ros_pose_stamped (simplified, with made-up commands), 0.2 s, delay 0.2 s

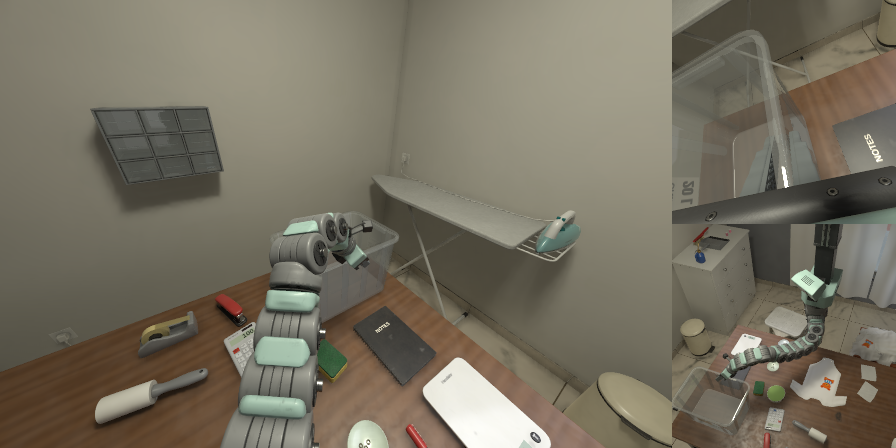R 730 -422 982, 19 -63 -75, -97 0 -25, 16. Base. Head -32 29. Camera 296 -48 1431, 74 -46 -49, -53 -85 0
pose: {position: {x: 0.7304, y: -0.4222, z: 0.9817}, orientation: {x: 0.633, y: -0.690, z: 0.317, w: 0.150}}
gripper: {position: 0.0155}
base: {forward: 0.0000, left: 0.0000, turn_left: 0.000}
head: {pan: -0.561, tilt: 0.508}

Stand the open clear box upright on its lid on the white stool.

pose: {position: {x: 0.7339, y: -0.4222, z: 1.0291}, orientation: {x: 0.625, y: -0.693, z: 0.334, w: 0.133}}
gripper: {position: 0.0000}
base: {forward: -0.0001, left: 0.0000, turn_left: 0.000}
